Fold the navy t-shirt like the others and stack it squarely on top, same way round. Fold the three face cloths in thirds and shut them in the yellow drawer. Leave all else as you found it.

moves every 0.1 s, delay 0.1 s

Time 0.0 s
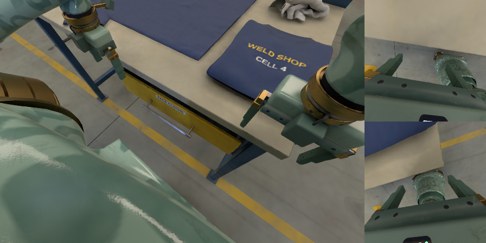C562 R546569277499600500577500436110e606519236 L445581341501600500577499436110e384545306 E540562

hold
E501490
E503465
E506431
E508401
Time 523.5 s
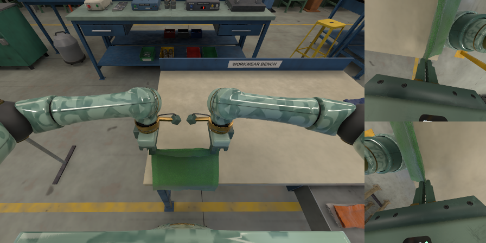C552 R529622314500599490500510599004e597562296 L476620314499599490500490401004e408561297 E500552

R500515515504500500500 L500516515504500500500
R500515513504500500500 L500516512504500499500
R500516512504500500500 L501516511504500499500
R499516511504500501500 L501515512503500500500
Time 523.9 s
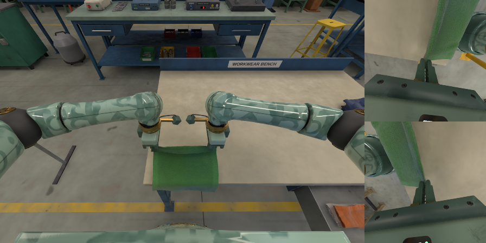C552 R529628320500600494500506600004e596565295 L476627320500600494500494400004e409565296 E500552

R499516512504500501500 L500515512503500500500
R500515512504501500500 L500515510504500500500
R500508507 L500509506
hold
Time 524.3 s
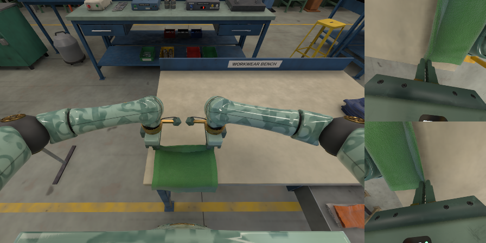C552 R529636325500600499500501600004e594569294 L476634325500600498500498400004e411569295 E500552

hold
L500500499
R500500500
hold
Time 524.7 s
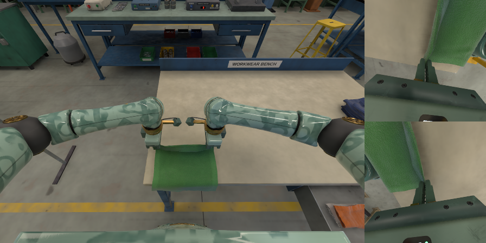C552 R529636325500600500501500600004e594570294 L476634325500600499500499400004e411569295 E500552

hold
hold
hold
hold
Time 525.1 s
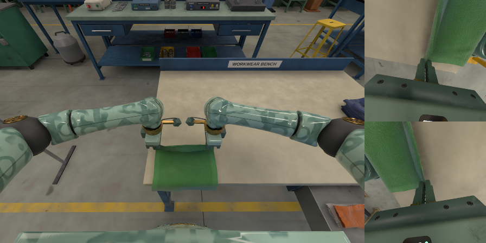C552 R529636325500600500501500600004e594570294 L476634325500600499500499400004e411569295 E500552

hold
hold
hold
hold
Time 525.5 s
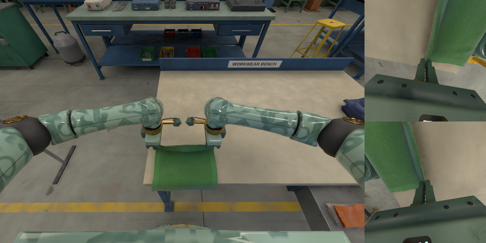C552 R529636325500600500501500600004e594570294 L476634325500600499500499400004e411569295 E500552

hold
hold
hold
hold
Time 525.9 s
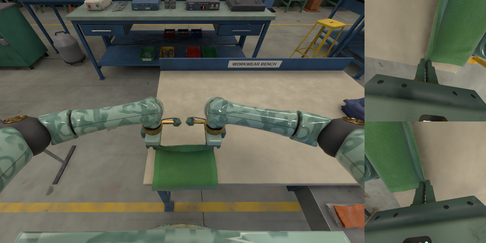C552 R529636325500600500501500600004e594570294 L476634325500600499500499400004e411569295 E500552

hold
R500501503 L500501503501501500500
R500502507501499500500 L500502507
R500503509 L500503509
R500502507 L499502507501500500500
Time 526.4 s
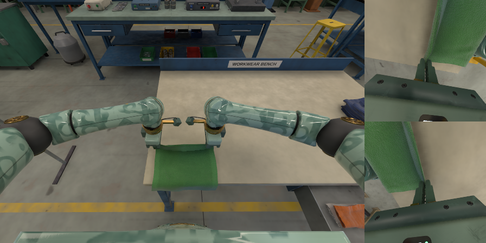C552 R529637327500600500500500600004e593570294 L476635327500600500500500400004e412570295 E500552

R500500497 L500500497
R500498487 L500498487
R501498483 L500498483
R501498482 L500498482
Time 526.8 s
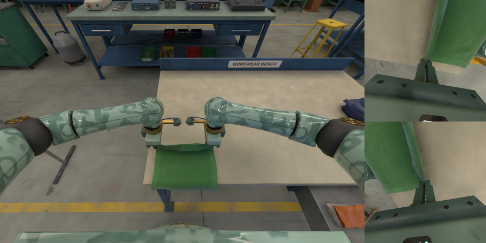C552 R529637326500600500500500600004e593570294 L476635326500600500500500400004e412570295 E500552

R501500482 L500500483
R500501483 L501501483
R500501483 L501501483
R501502484 L500501484
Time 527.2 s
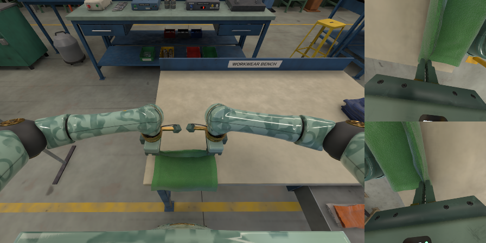C552 R529637318500600500500500600004e597571292 L476635318500600501500501400004e409571293 E500552

R501505491 L500504491500500499500e498507495
R500508499 L500508499
R500509503 L500509503500500500500
R500508504 L500509503
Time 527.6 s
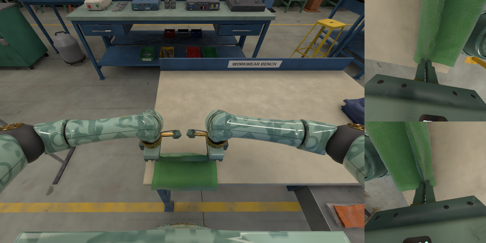C552 R530640315500600500500500600004e597572291 L476638315500600500500500400004e409573292 E500552

R500508504 L500509504
R500508505 L500508505
R500508506 L500507506
R500507506 L501507505
